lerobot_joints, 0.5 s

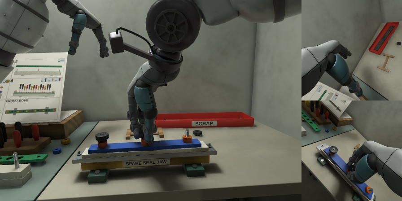R joints 137 36 -115 130 58 -44 55, 559 54 97, 0 -1 -100, 59 81 -1, 18, tips 20 37 153, 35 74 154, 10 76 154. L joints 80 45 -7 119 52 -115 28, 676 360 312, 0 0 -100, -100 0 0, 119, tips 21 14 152, 30 -130 154, 6 -130 154. Torso joints 356. Base. Camera 231 -173 242, 83 53 -17, 53 -85 -3
{"right_j1.pos": 137.4, "right_j2.pos": 36.0, "right_j3.pos": -114.6, "right_j4.pos": 129.8, "right_j5.pos": 58.4, "right_j6.pos": -44.4, "right_j7.pos": 54.7, "right_grip.pos": 15, "right_thumb_x.pos": 20.1, "right_thumb_y.pos": 36.9, "right_thumb_z.pos": 152.8, "right_index_x.pos": 34.7, "right_index_y.pos": 74.1, "right_index_z.pos": 153.9, "right_middle_x.pos": 10.0, "right_middle_y.pos": 76.0, "right_middle_z.pos": 153.9, "left_j1.pos": 80.0, "left_j2.pos": 44.7, "left_j3.pos": -6.8, "left_j4.pos": 119.3, "left_j5.pos": 51.7, "left_j6.pos": -115.4, "left_j7.pos": 27.6, "left_grip.pos": 100, "left_thumb_x.pos": 21.4, "left_thumb_y.pos": 13.5, "left_thumb_z.pos": 151.9, "left_index_x.pos": 29.9, "left_index_y.pos": -129.6, "left_index_z.pos": 153.6, "left_middle_x.pos": 5.8, "left_middle_y.pos": -130.1, "left_middle_z.pos": 154.5, "t1.pos": 356.1, "forward.pos": 0.0, "left.pos": 0.0, "turn_left.pos": 0.0}

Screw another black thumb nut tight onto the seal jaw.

{"right_j1.pos": 132.8, "right_j2.pos": 27.5, "right_j3.pos": -108.6, "right_j4.pos": 133.4, "right_j5.pos": 50.0, "right_j6.pos": -81.2, "right_j7.pos": 104.6, "right_grip.pos": 2, "right_thumb_x.pos": 26.3, "right_thumb_y.pos": 77.1, "right_thumb_z.pos": 135.1, "right_index_x.pos": 30.6, "right_index_y.pos": 55.0, "right_index_z.pos": 146.2, "right_middle_x.pos": 7.9, "right_middle_y.pos": 56.7, "right_middle_z.pos": 144.8, "left_j1.pos": 80.2, "left_j2.pos": 45.1, "left_j3.pos": -7.1, "left_j4.pos": 119.4, "left_j5.pos": 52.0, "left_j6.pos": -115.2, "left_j7.pos": 27.9, "left_grip.pos": 100, "left_thumb_x.pos": 21.4, "left_thumb_y.pos": 13.5, "left_thumb_z.pos": 151.9, "left_index_x.pos": 29.9, "left_index_y.pos": -129.6, "left_index_z.pos": 153.6, "left_middle_x.pos": 5.8, "left_middle_y.pos": -130.1, "left_middle_z.pos": 154.5, "t1.pos": 355.9, "forward.pos": -0.2, "left.pos": 0.0, "turn_left.pos": 0.0}
